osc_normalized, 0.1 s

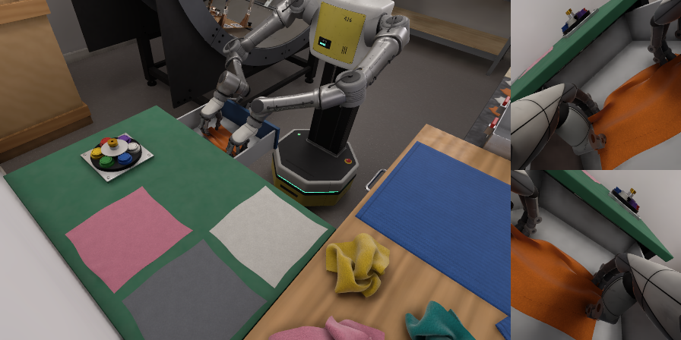R 687 -232 703, 0 0 -100, 99 -15 0, 35, tips 15 26 134, 26 78 136, 7 77 135, -11 44 70. L 717 -39 702, 0 0 -100, -98 19 0, 36, tips 15 -26 133, 25 -79 135, 7 -78 135, -11 -44 70. Base. Camera 1431 614 1593, -55 -43 -71, -66 75 6

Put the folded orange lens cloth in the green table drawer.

[-0.013, 0.001, 0.000, 0.000, 0.000, 0.000, 0.25, -0.004, -0.021, 0.002, 0.000, 0.013, 0.000, 0.000, 0.012, -0.001, 0.000, 0.000, 0.000, -0.013, 0.001, 0.000, 0.000, 0.000, 0.000, 0.22, -0.002, 0.024, -0.003, 0.000, -0.013, 0.000, 0.000, -0.015, 0.000, 0.000, 0.000, 0.000, 0.000, 0.000, 0.000]
